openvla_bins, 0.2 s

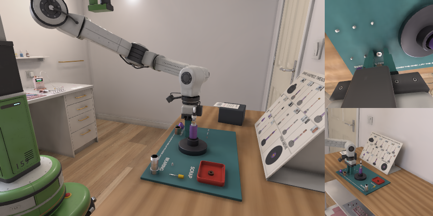R 109 100 754, 1 96 29, -32 28 -91, 24. Base. Camera 340, 0 -96 -29

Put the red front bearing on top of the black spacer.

128 128 129 128 128 128 27 128 128 128
